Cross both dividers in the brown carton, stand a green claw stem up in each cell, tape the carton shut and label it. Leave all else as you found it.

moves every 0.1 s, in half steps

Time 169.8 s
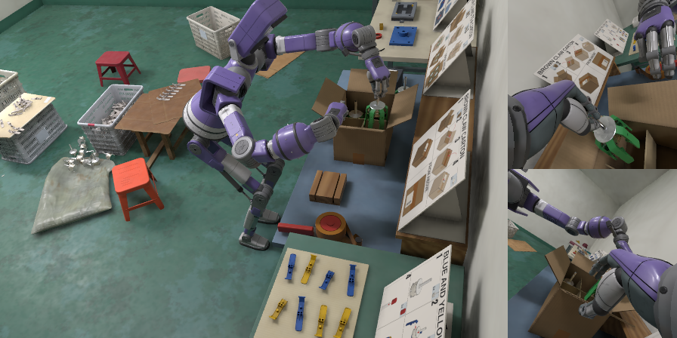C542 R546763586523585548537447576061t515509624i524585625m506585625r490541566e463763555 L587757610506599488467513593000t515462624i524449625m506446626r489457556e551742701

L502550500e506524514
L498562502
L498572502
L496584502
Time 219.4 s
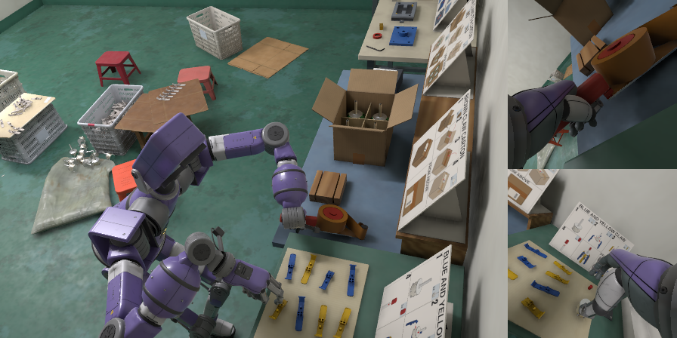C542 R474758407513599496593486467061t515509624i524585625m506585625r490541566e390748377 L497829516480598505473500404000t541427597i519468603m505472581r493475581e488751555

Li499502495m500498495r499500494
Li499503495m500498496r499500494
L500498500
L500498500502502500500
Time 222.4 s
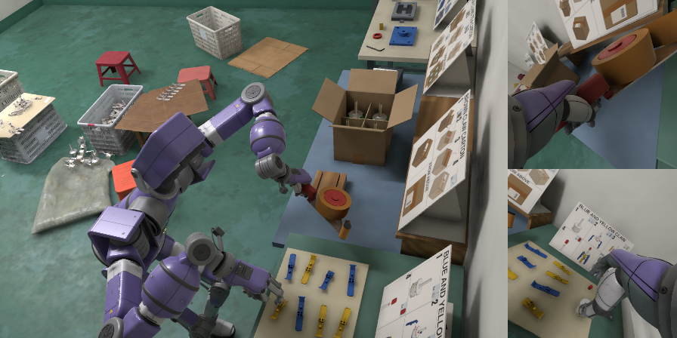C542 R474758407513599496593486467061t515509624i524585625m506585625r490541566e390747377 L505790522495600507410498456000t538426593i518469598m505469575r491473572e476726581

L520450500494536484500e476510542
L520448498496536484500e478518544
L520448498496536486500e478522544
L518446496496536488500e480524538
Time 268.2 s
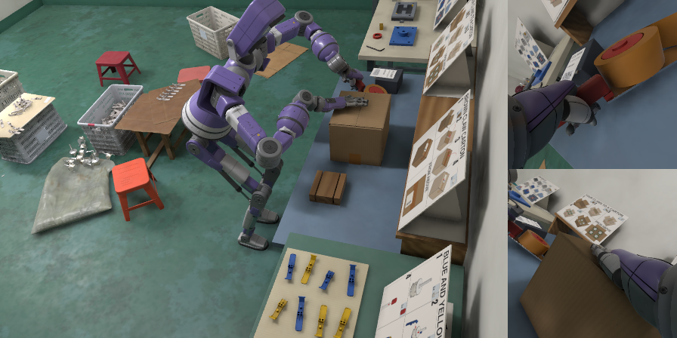C542 R560799639542591506590458512030t555604574i527644597m504654602r482645597e480779569 L585829732492598520406500466000t535428598i520466603m506467572r491474576e530755775

Rm500497503
Ri499497502m500498502
Ri500499501m500497503 L500498498
hold
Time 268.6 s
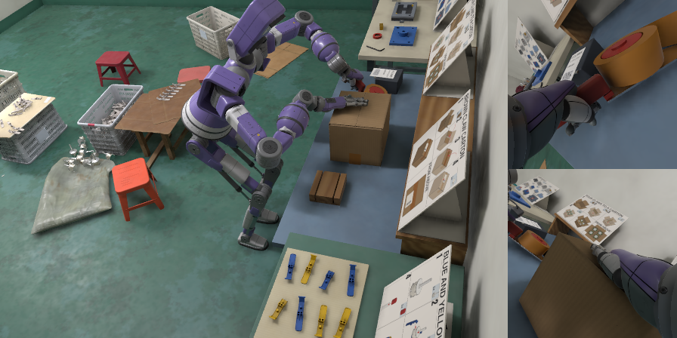C542 R560799639542590506590457512029t555604574i527643598m504653602r483645598e480778569 L585829732492598521406500466000t537427598i519466604m506467572r491474576e530755775

Ri500499500
Ri500499500 L500494500
Ri500499499 L500476500498502498500
Ri500500498r499500500 L502452498500504496500e490482512
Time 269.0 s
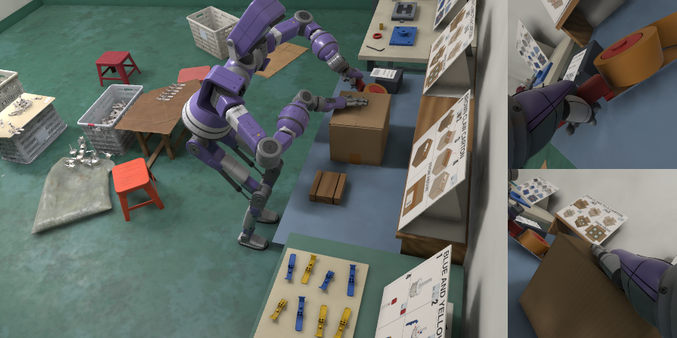C542 R560799639542590506590457512028t555604574i527643598m504653602r483645598e480778569 L585826732492597521406500467000t537427598i519466604m506467572r491475576e529754775

Ri500501497 L508424494504510492500e490474512
Ri500501496 L512404492508516488500e488474512
Ri500502495 L514390490512522484500e486474514
Ri500502495 L516386488514526482500e486474514
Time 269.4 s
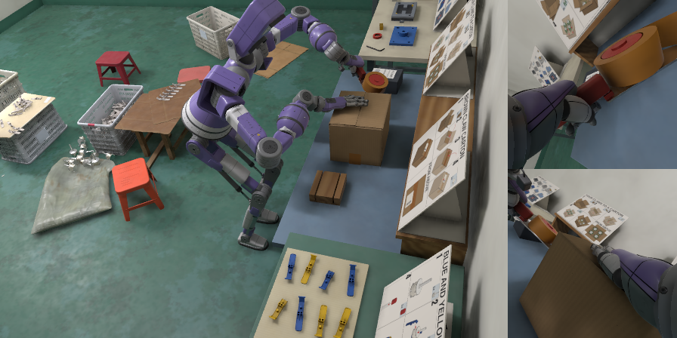C542 R560799639542591506590458512030t555604574i527646593m504654601r482645597e480778569 L587807730504596529403510479000t537427598i519466604m506467572r491475576e527749777

Ri500500498 L516382488516528482500e488476512
Ri500499501r500499501 L516384488516526482500e488476508
Ri500498502 L516388488514526482500e490478506
Ri500498503 L516384484514528482500e490476506
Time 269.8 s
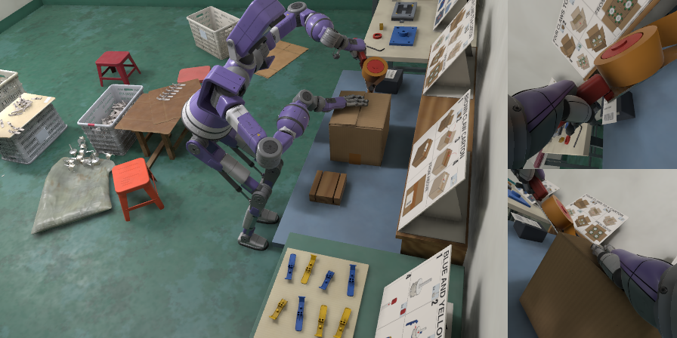C542 R560799639542591506590458512030t555604574i527646591m504654601r482645597e480778569 L592782728522589539403523501000t537427598i519466604m506467572r491475576e526744779

Ri500498504 L512386476514530482500e492474504
Rt500499501i500498504m501497504 L510392466512530480500
Ri500497504 L510400454512532480500
Ri500497504r501499501 L509406444510532480500
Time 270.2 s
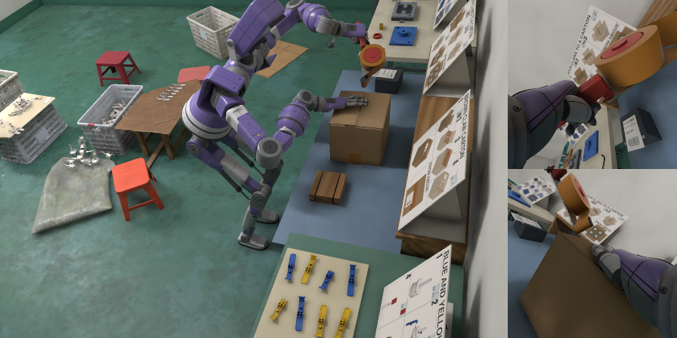C542 R560799639542591506590458512031t555604575i527645594m504654602r482645597e480779569 L594760721542580542410534526000t537428598i519466604m506467572r491475576e525739778

Rt500500501i500497504 L505412430508534480500
Ri500497504 L501422424506534482500
Ri500497504r500499501 L499430414506534482500e516468476
Ri500499502 L499438408504534482500e522476468
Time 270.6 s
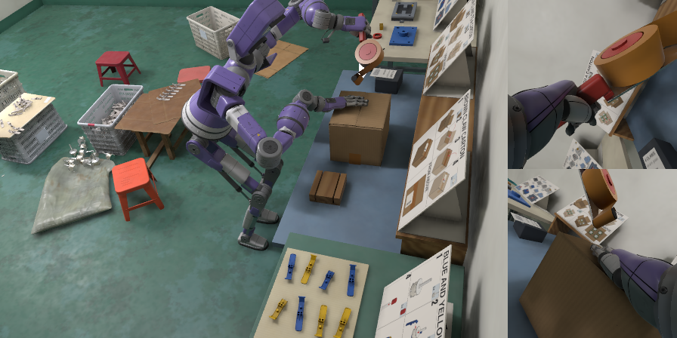C542 R560799639542591506590458512030t555604575i527644595m505654602r483645597e480779569 L595744704562570535424542550000t537427598i519466604m506467572r491474576e529733773

Rt501500499i500498502m500496503 L497444404502534484500e526486466
Ri500497504 L497448402502534486500
Rm500497502r500499502 L495448400502534484500
Rt499500500i500497504m500497503 L495448398502534484500
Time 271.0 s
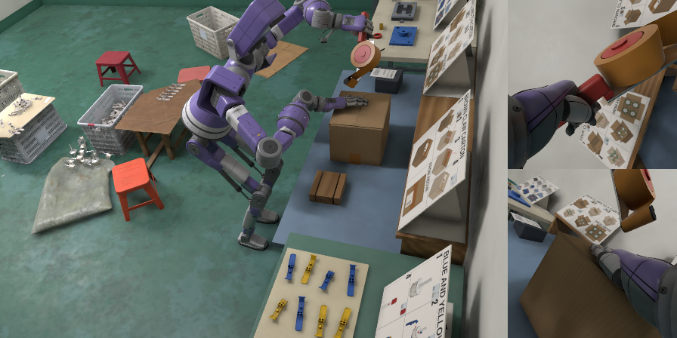C542 R560799639542591506590458512030t556604574i527644596m505653601r483645597e480778569 L595734685575562522441547566000t537427598i519466604m506467572r491474576e535729764

Rt499500500m500496504 L495446400500534484500e518476458
Rr499500500 L497446402500534486500
L495446400502536484500
L495452400504534484500
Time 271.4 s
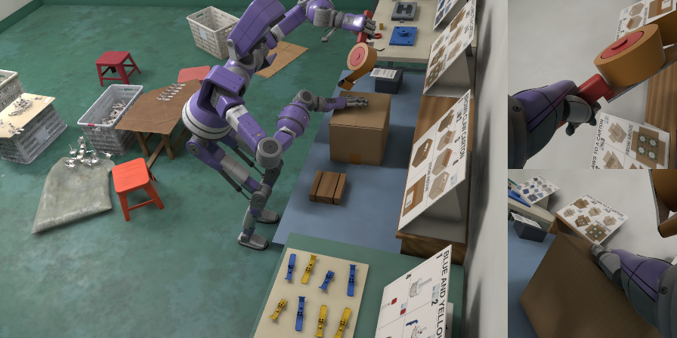C542 R560799639542591506590458512029t555604574i527644597m505653601r482646597e480779569 L595721660586551503469549581000t537427598i519466604m506467572r491474576e539724754

L493458400504534484500e517484448
Ri499497503 L489464398506534482500e513480448
Rm499496505 L485474398508534480500e513486446
L483484400510532480500e513490444
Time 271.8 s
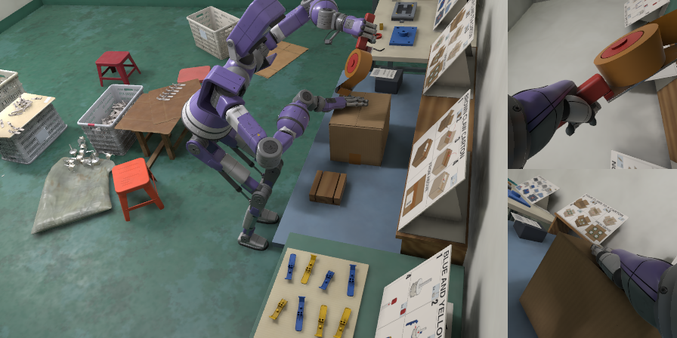C542 R560799639542591506590458512029t555604574i527643597m504653601r482646597e480779569 L592714638591539485496545589000t537427598i519466604m506467572r491474576e542720742

Rr501500500 L479494402512530480500e513494442
Rm500496505r501498501 L475500402514528478500e511494440
Rm500497504r501499501 L471510404516526478500e507492440
L469514408516526476500t502487486
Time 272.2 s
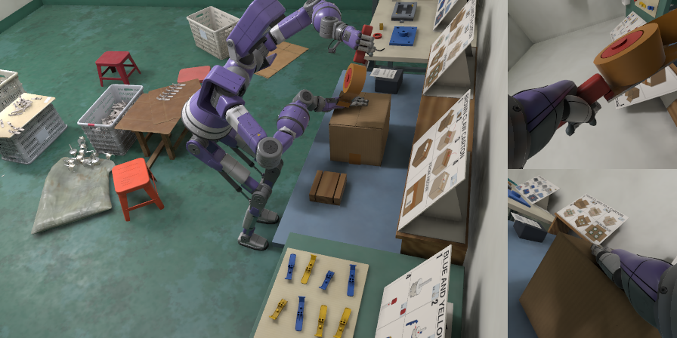C542 R560799639542591506590458512029t555604574i526643597m504653602r483645597e480778569 L587714617592525471521532592000t537427598i519466604m506467572r491474576e544719730

L467518410518524476500
Ri500498502 L467524414518522476500t500487487
L465526412518522476500
L465528412518522476500e491490434
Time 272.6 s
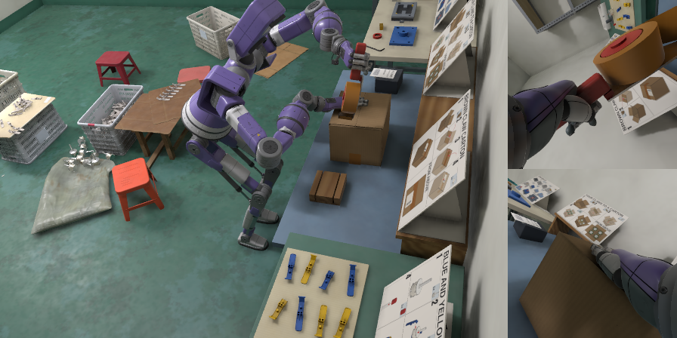C542 R560799639542591506590458512029t555604574i527643597m504654602r483645597e480779569 L580719598590513459540513591000t539427598i519466603m506467572r491474576e545718716

Ri500498503r500499500 L465526414518522476500
Rm500497503 L467524416518522476500
L473520428516520480500
Ri500498502r499499502 L481514448512514486500
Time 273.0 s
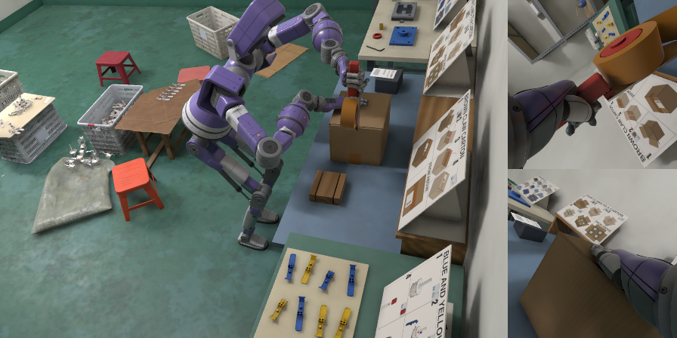C542 R560799639542591506590458512030t555604574i527644597m504654602r483645597e480778569 L574723582585505448552495585000t539427598i519466603m506467572r491474576e541716702

Rm500497504 L488506474506506494500
hold
Rr500499501 L500500500500502502500
L502500502
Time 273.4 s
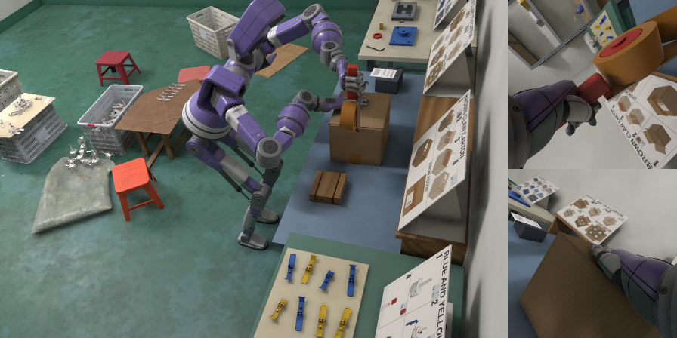C542 R560799639542591506590458512030t555604574i527643597m504654602r482645597e480778569 L572724579583503445555491583000t539427598i519466603m506467572r491474576e540715699

Rm500496504
hold
hold
R500508500m500497503 L502520504
